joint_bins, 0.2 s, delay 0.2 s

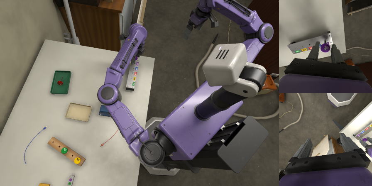R joints 158 76 55 117 -4 -145 100, 367 -337 269, 0 0 -100, 0 100 0, 94. L joints 89 0 100 68 -53 -122 -58, 516 -75 101, 0 0 -100, 22 -98 0, 40. Torso joints 647. Base. Camera 110 334 949, 24 -30 -92, -66 -75 7

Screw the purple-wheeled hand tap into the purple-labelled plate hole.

128 128 128 128 128 128 128 255 128 128 128 128 128 128 128 61 128 128 128 128
